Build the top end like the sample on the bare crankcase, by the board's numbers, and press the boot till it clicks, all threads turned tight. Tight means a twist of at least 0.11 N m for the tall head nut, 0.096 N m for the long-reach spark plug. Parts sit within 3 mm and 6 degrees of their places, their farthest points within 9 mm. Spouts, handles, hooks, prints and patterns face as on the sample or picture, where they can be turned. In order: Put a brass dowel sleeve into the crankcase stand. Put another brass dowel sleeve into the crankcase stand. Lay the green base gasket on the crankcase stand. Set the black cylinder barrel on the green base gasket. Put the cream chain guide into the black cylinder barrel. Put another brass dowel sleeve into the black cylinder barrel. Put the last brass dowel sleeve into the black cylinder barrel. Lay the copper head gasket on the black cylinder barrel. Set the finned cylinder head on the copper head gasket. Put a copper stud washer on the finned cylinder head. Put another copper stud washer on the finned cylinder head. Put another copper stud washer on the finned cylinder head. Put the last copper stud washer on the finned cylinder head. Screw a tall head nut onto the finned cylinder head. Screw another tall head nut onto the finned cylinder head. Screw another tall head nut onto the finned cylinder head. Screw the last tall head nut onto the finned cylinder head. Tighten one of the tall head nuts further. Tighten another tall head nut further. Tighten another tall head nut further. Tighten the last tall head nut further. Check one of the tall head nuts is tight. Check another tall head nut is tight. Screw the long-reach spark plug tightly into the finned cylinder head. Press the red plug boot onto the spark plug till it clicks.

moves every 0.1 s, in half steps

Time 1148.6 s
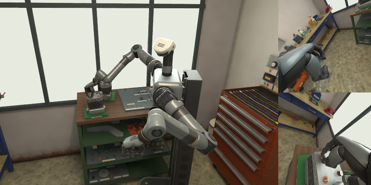C525 R403692637500600500405500532000t512535623i524556624m506545563r486542556e499606671 L496668435500600500597500475010t518472607i526435609m506456575r487460567e586667459

R499496497500516500500
R499496496500514500500
R499496496502514501500t517532485
R499496496500512500500
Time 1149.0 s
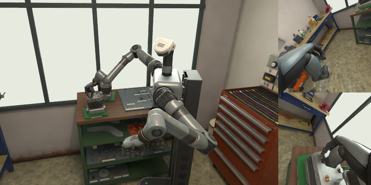C525 R403692637499600500408499540000t512535623i524556624m506545563r486542556e498606670 L496668435500600500597500475010t518472607i526435609m506456575r487460567e586667459

R499496496500512500500
R501500498500496500500
Rt518532484
hold
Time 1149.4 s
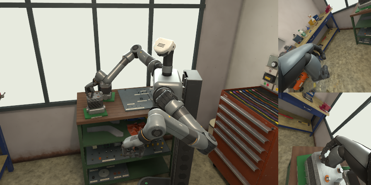C525 R403692637499600500408499540000t514534623i524556624m506545563r486542556e498607670 L496668435500600500597500475010t518472607i526435609m506456575r487460567e586667459

hold
hold
R498496493501514498500
R499494489501524498500
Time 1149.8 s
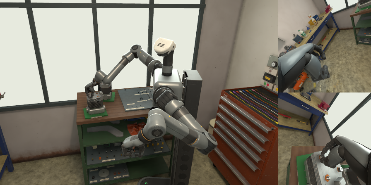C525 R403692638500600500411500546000t516534623i524557624m506545563r486542556e497607670 L496668435500600500597500475010t518472607i526435609m506456575r487460567e586667459

R498494489501528498500
R499500497500500500500
R501498498
hold
